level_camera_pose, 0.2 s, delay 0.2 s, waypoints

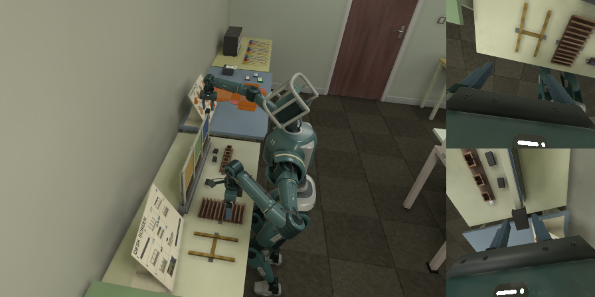R -51 1035 1905, -1 100 0, -99 -1 16, 46. L 81 990 953, 0 100 0, 16 0 99, 110. Base. Camera 1342, 3 58 81, 100 -5 0
R487759726499600500401499516046 L520747488500600500516500599110 B500500500

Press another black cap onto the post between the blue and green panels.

R502751724499600500401499516045
